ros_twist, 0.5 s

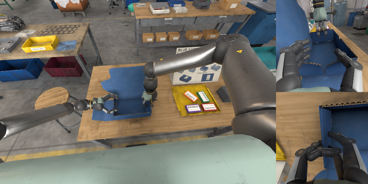R 455 -128 845, 1 -8 -100, -2 100 -8, 0, tips 0 -5 142, 23 24 148, 0 -21 97, -23 23 147. L 455 109 873, 0 -99 -10, -98 2 -21, 67, tips 0 44 144, 23 -41 147, 0 -41 147, -23 -42 145. Base. Head -6 56. Camera 118 -7 1487, 56 -6 -83, -10 -99 0

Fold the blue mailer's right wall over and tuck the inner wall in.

right_twist: {linear: {x: -0.001, y: 0.000, z: -0.009}, angular: {x: -0.21, y: -0.01, z: 0.01}}
right_gripper: {position: 0.000}
right_thumb: {thumb_x: 0.000, thumb_y: 0.000, thumb_z: 0.000}
right_index: {index_x: 0.000, index_y: 0.000, index_z: 0.000}
right_middle: {middle_x: 0.000, middle_y: -0.005, middle_z: -0.002}
right_ring: {ring_x: 0.000, ring_y: 0.000, ring_z: 0.000}
left_twist: {linear: {x: 0.000, y: 0.001, z: 0.000}, angular: {x: 0.00, y: 0.00, z: 0.00}}
left_gripper: {position: 0.071}
left_thumb: {thumb_x: 0.000, thumb_y: 0.000, thumb_z: 0.000}
left_index: {index_x: 0.000, index_y: 0.000, index_z: 0.000}
left_middle: {middle_x: 0.000, middle_y: 0.000, middle_z: 0.000}
left_ring: {ring_x: 0.000, ring_y: 0.000, ring_z: 0.000}
cmd_vel: {linear: {x: 0.000, y: 0.000}, angular: {z: 0.000}}
head: {pan: 0.00, tilt: 0.00}
